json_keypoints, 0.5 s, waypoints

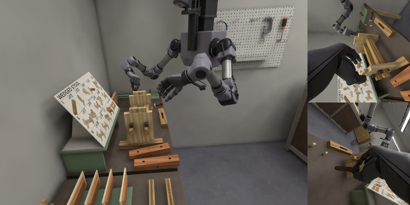R 475 -249 1007, 37 30 -88, -30 93 19, 5, tips 15 33 124, 22 61 125, 5 45 62, -12 43 55, -28 40 51. L 574 246 1106, 67 -26 -70, 36 93 0, 46, tips 15 -16 124, 23 -77 125, 5 -77 125, -14 -78 122, -35 -78 109. Base. Camera 1060 833 1416, -53 -75 -40, -80 59 -5
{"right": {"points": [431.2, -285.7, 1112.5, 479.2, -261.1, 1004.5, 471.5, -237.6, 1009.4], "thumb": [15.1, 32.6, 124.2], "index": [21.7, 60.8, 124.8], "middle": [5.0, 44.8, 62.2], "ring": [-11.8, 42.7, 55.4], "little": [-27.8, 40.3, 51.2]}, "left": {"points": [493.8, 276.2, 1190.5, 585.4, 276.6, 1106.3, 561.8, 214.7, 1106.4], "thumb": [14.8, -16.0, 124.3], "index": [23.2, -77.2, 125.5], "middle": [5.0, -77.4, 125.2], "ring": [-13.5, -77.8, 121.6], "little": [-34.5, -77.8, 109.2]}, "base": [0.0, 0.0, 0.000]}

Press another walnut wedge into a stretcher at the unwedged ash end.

{"right": {"points": [453.4, -276.5, 1091.4, 517.4, -201.3, 1022.5, 503.8, -187.6, 1027.7], "thumb": [20.0, 53.8, 116.8], "index": [19.7, 41.5, 116.3], "ring": [-11.7, 42.7, 55.3], "little": [-27.6, 40.4, 51.2]}, "left": {"points": [494.0, 276.5, 1190.7, 585.6, 276.8, 1106.4, 562.1, 215.0, 1106.6], "thumb": [14.9, -15.9, 124.3], "index": [23.3, -77.0, 125.5], "middle": [5.0, -77.7, 124.9], "ring": [-13.3, -77.8, 121.7], "little": [-34.2, -77.3, 109.6]}, "base": [-0.1, 0.1, 0.000]}
